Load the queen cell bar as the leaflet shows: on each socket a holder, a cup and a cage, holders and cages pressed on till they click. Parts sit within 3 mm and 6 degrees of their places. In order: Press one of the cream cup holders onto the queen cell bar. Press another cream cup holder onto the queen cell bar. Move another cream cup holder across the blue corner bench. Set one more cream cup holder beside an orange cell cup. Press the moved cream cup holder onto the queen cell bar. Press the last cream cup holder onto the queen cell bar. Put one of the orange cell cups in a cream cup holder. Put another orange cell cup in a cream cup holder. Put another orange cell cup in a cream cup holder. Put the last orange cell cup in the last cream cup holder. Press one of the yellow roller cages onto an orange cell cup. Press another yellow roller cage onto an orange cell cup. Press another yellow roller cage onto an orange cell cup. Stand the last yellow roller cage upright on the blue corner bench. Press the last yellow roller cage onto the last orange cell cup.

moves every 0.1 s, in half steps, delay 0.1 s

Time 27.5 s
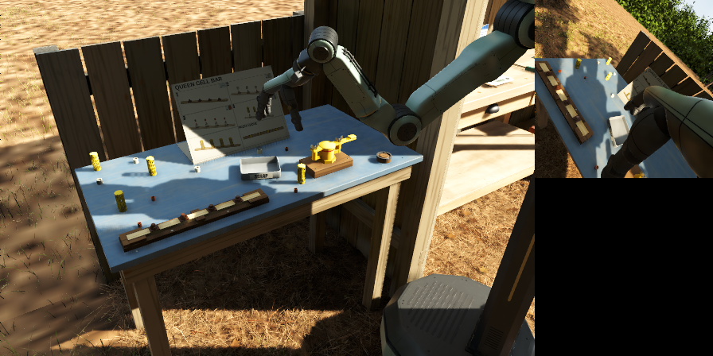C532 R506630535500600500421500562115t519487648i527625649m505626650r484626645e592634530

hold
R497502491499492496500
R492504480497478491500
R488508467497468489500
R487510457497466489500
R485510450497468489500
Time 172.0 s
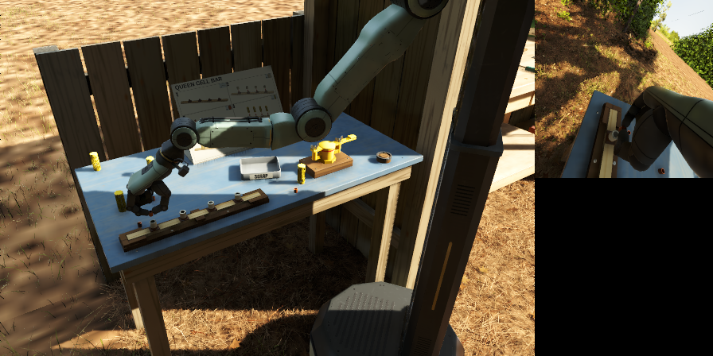C532 R413683493500600500402500480000t522541628i525567630m508553578r486550570e527623518

R499522501
R500516500
R500512500
R500510500
R500506500
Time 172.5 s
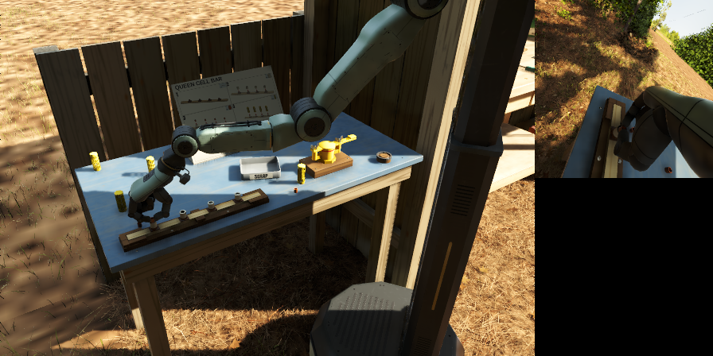C532 R413688493500600500402500480000t522541628i525567630m508553578r486550570e526623518

hold
hold
Rt500502499i500498499
Rt500499500i500499500
Ri500501500
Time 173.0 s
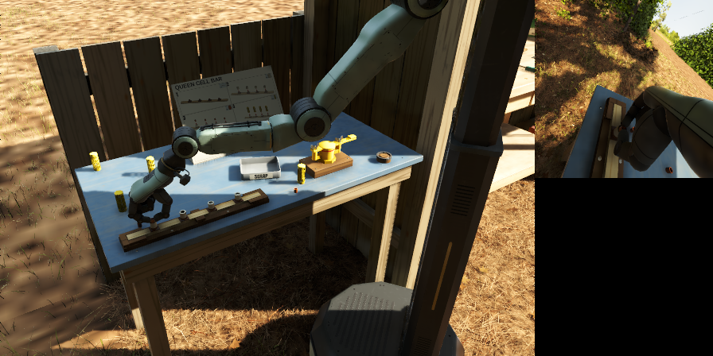C532 R413689493500600500402500480001t522540628i525567630m508553578r486550570e526623518

Rt500499500
Ri500502500
Rt500499500
Rt500495500i499505500
Ri499506500
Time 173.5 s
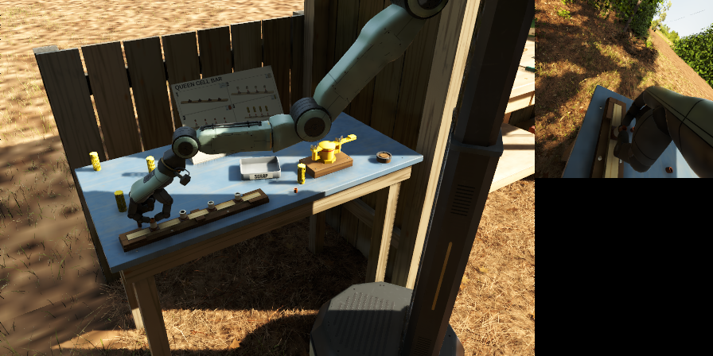C532 R413689493500600500402500480003t522539628i525569630m508553578r486550570e526623518

Rt500497500
Rt500501500m500499505r500499504
Rm500500507r500499506
Rm500500507r500499507
Rm500500506r500499506
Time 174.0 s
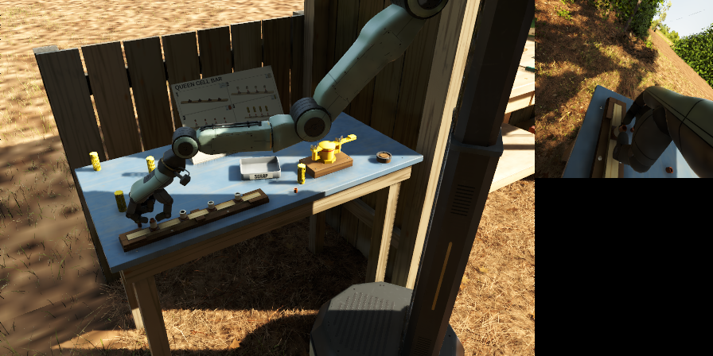C532 R413689493500600500402500480008t522537628i524575630m508553584r486549574e526623518

Ri500501500
hold
R498490510t500497500i499504500m500500502r500500501
R494472525
R488462551500502500500
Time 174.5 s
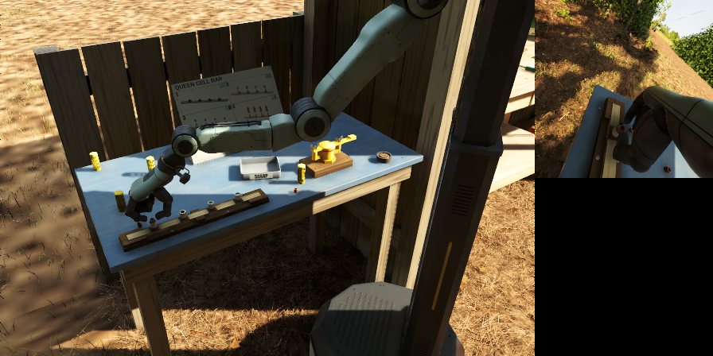C532 R413687495500600500402500480010t522535628i523577630m508552589r487548579e526623518

R480466580500510500500
R474476597500516500500
R474484600500516500500
R474488600500516500500
R473492601500516500500
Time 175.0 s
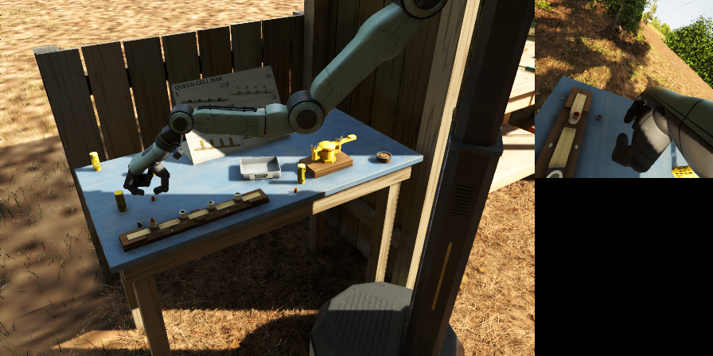C532 R407680518500600500400500491013t522534628i523579630m508552590r487548579e524621527

R477494589501516499500
R483494569503516500500
R491498542501512501500
R495498518
hold
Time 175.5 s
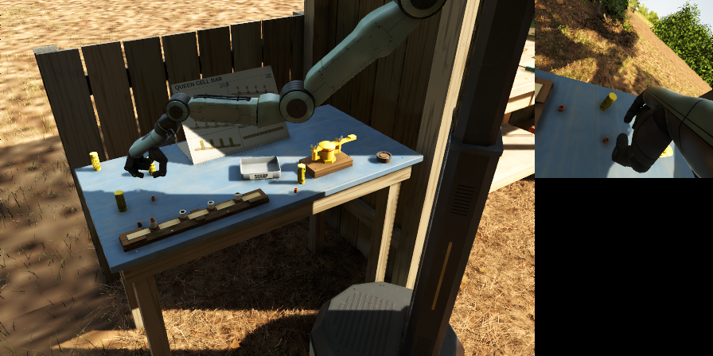C532 R402679537500600500400500504013t522534628i523579630m508552590r487548579e519616534

hold
hold
R501506499
R501518499e500518500
R500534500e500534500
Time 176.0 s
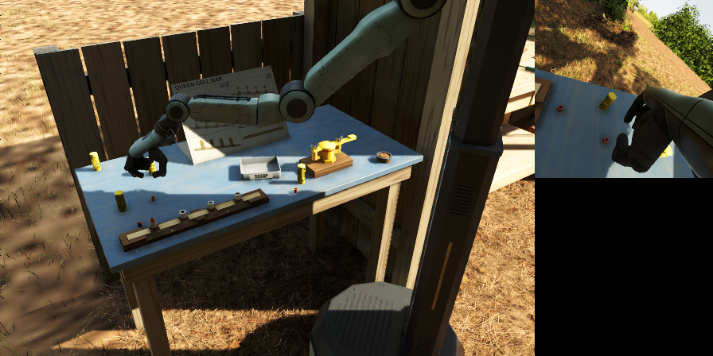C532 R402679537500600500400500504013t522534628i523579630m508552590r487548579e519616534

R500544500e500542500
R499544501e500540500
R500536500e500540500
R500520500e500532500
hold
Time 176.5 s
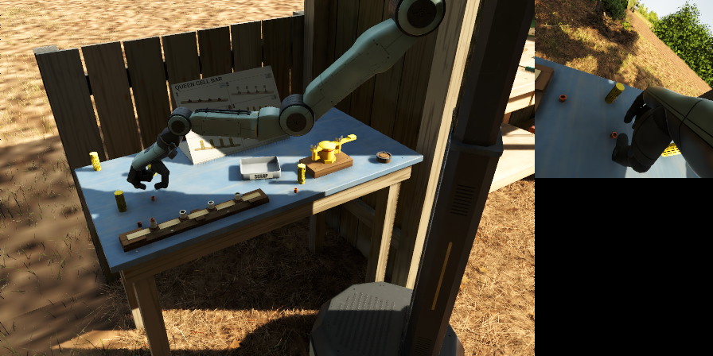C532 R402690537500600500400500504013t522534628i523579630m508552590r487548579e519626534

hold
hold
hold
hold
R500512500t500502500i500497500
R500522500i500498500m500500499r500500499
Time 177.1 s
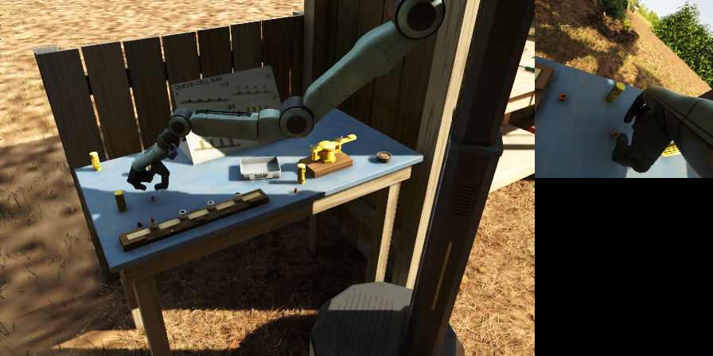C532 R402691537500600500400500504013t522534628i523579630m508552590r487548579e519628534

R500530500t500501500i500499500m499500500r500500501
R497534500i500499500m499500500r500500501
R499530501t500502499i500497499m500500498r500500498
R500522500t500499500i500500501m501500500r500500499
Rt500501500i500498500m501500500
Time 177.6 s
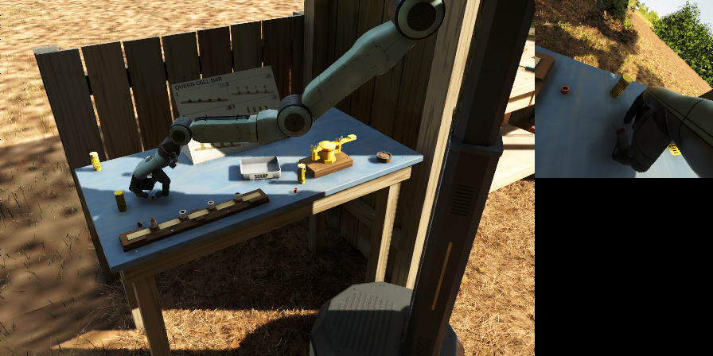C532 R402699537500600500400500504009t522536628i524576630m508552588r487548579e517626534

Rt500500501i500501501m500500502r500500501
R500500500r500500501
Ri500498500
Rt500504500i500495500
hold
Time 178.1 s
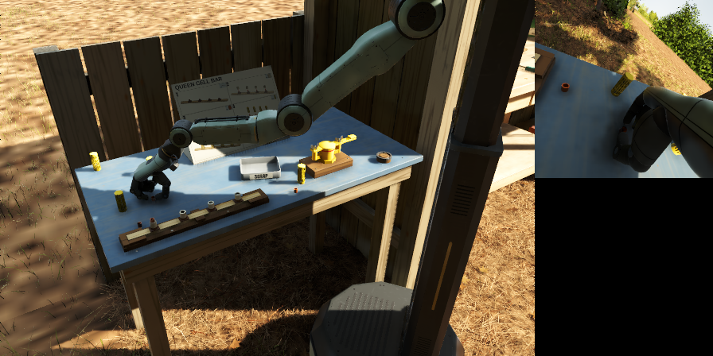C532 R402700537500600500400500504009t522536629i524576631m508552590r487548579e517626534

Rt500504500i501495500
Ri501495500
Ri501495500
Rt500503500i500495500
Rt500500499i500499499m500500499
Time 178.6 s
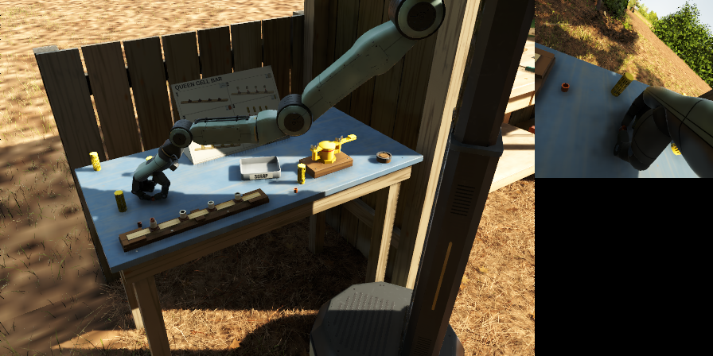C532 R402700537500600500400500504001t522540629i525568631m508552590r487548579e517626534

Rt500502498i500498498m500500497r500500497
Rt501502498m500499496r500500496
Rt501504498i501496498m500500496
Rt501504499m500500496r500500497
Rm500500496r500500497
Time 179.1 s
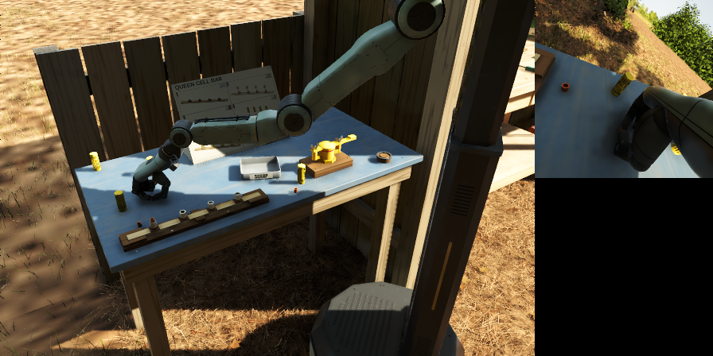C532 R402700537500600500400500504000t522541628i525567630m508552585r487548576e517626534

Rm500500496r500500497
Rm500500496r500501497
R501498499
R510482490m500501497r500501497
R520466478500498500500
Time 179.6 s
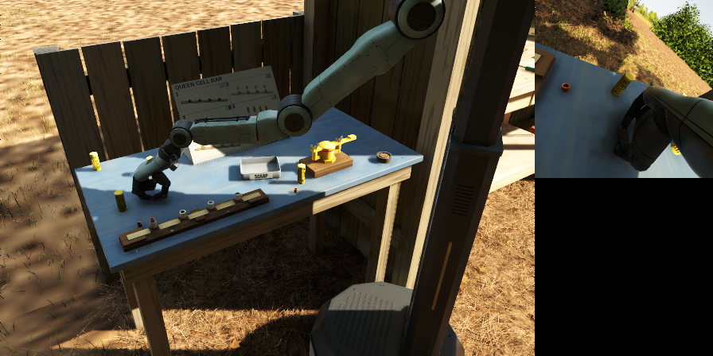C532 R402699537500600500400500504000t522541628i525567630m508552580r487549571e517627534

R535460464500494500500
R545460454500492500500r500501499
R550464446501490499500
R555466441500488497500
R556468440499488499500
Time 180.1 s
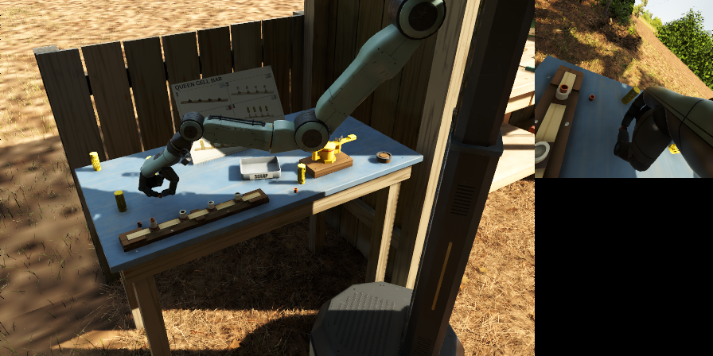C532 R413689525499600501400499498000t522541628i525567630m508553578r486550569e529637530

R558470439499490499500
R559472437500490497500
R558474439500490497500
R548482448500490497500
R533492462500490497500
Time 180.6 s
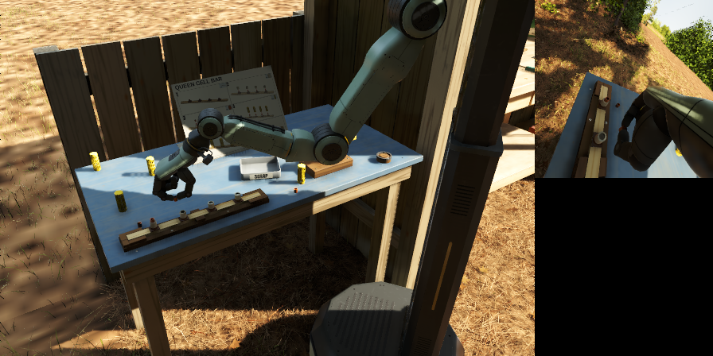C532 R429681508499600501401499488000t522541628i525567630m508553578r486551569e541645525

R519500479499494499500
R507502490499496499500
R503502497
R501502499
hold
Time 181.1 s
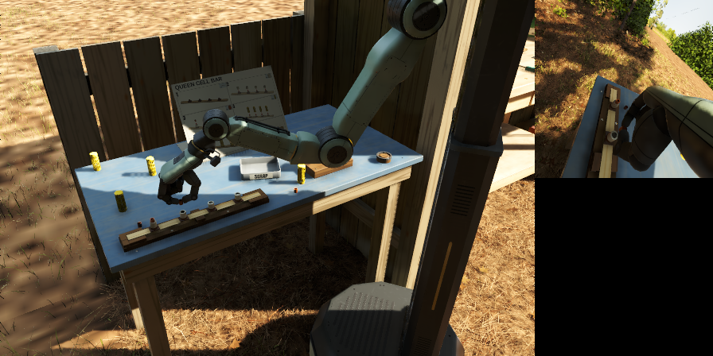C532 R433681504500600501401500484000t522541628i525567630m508553578r486551569e544647523

hold
hold
R503514500
R504528501
R503530500
R500524500
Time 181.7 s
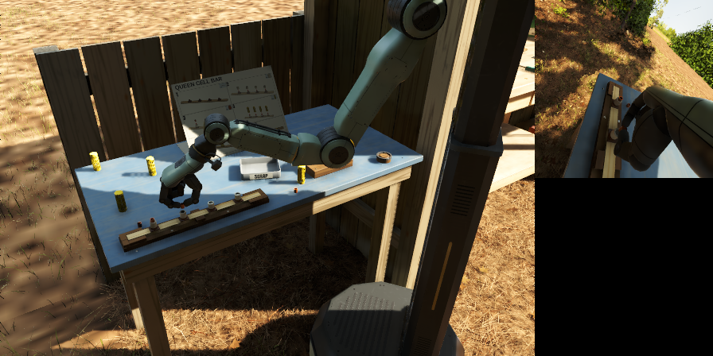C532 R433685504500600500401500484000t522541628i525567630m508553578r486551569e545647523

R501518499
R500512500
R500508500
R501508501
hold
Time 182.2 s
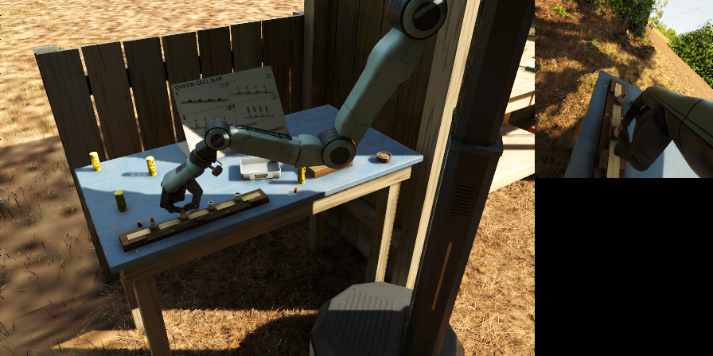C532 R433688504500600500401500484000t522541628i525567630m508553578r486551569e546648524

hold
hold
R500500500
hold
hold
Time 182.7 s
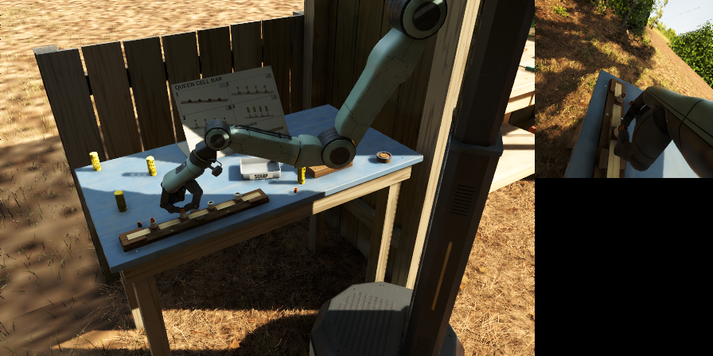C532 R433688504500600500401500484000t522541628i525567630m508553578r486551569e546648524

hold
R500500500
hold
hold
hold
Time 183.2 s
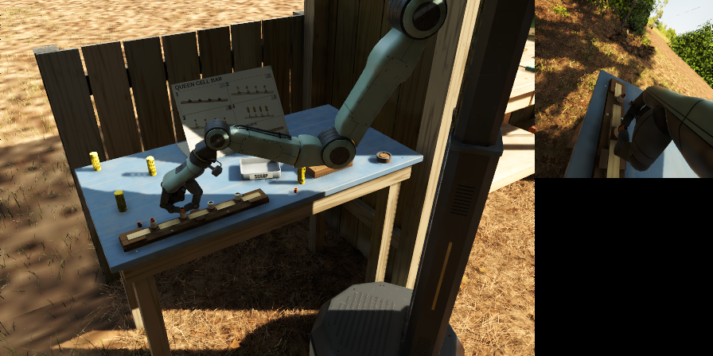C532 R433688504500600500401500484000t522541628i525567630m508553578r486551569e546648524

Rt500502499i500498499
Rt500501500i500499500
Rt500499500i500501500
hold
Rt500499500i500501500
Rt500499500i500501500
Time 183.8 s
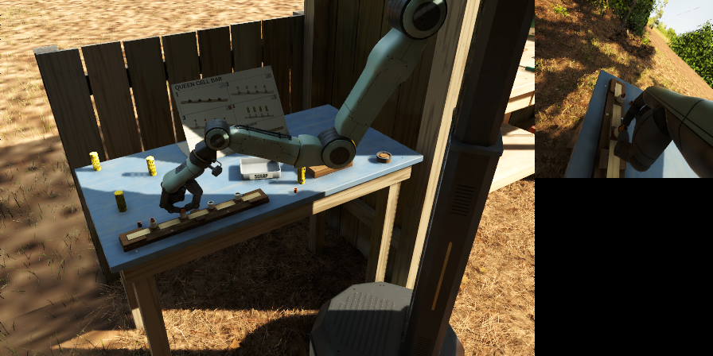C532 R433688504500600500401500484002t522540628i525569630m508553578r486551569e546648524

Rt500496500i499504500
Rt500495500i499505500
Rt500496500i499505500m500500502r500499502
Rt500499500m500499506r500498506
Rt500502501i500502500m500500507r500498507
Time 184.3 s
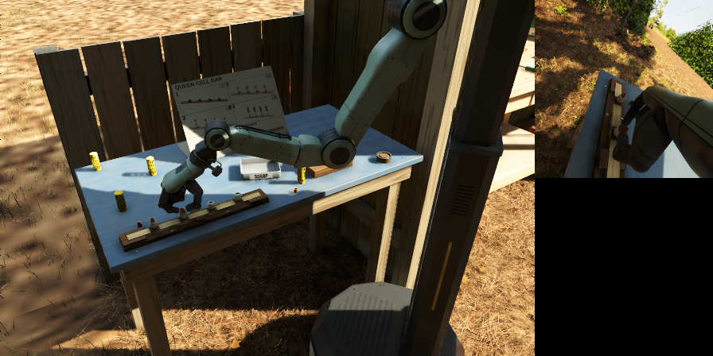C532 R433688504500600500401500484009t522536628i524574630m508553578r487550569e546648524

Rm500500507r500499507
Rm500500506r500500505
hold
Rr500500502
hold
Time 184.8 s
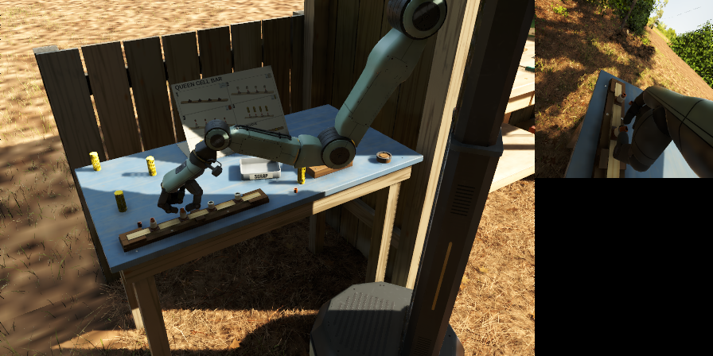C532 R433688504500600500401500484007t522537629i524576631m508552589r487548579e546648524

R497498503
R496498504t500501500i500498500
Rt500504500i500495500
hold
R500500500t500504500i500495500
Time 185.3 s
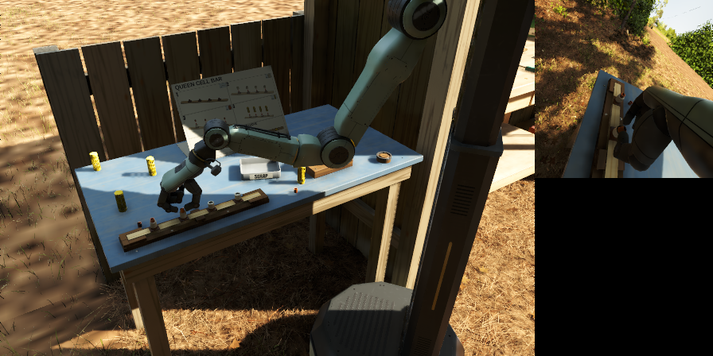C532 R433688505500600500401500484004t522540629i524573631m508552589r487548580e546648524

Ri500495500
Rt500503500i500495500
Rt500499499i500499499
Rt501501498i501499498m500500498r500500498
Rm500500496r500500496
